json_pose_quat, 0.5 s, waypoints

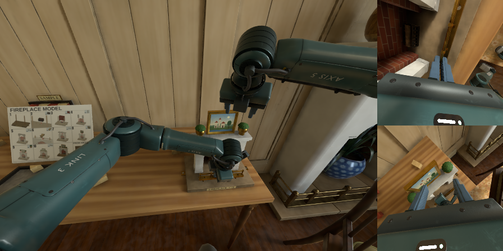R 504 -103 359, 59 -17 -79, -29 -96 -2, 59. L 484 -61 75, 34 8 -94, -91 -21 -35, 5. Base. Camera 119 11 532, 85 11 -52, 13 -99 0
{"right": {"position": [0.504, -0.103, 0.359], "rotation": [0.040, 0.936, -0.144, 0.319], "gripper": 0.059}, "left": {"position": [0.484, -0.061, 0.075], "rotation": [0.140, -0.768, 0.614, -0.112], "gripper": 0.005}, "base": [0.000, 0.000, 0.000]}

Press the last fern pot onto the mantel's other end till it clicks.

{"right": {"position": [0.503, -0.103, 0.359]}, "left": {"position": [0.484, -0.058, 0.072], "rotation": [0.141, -0.769, 0.614, -0.111], "gripper": 0.000}}
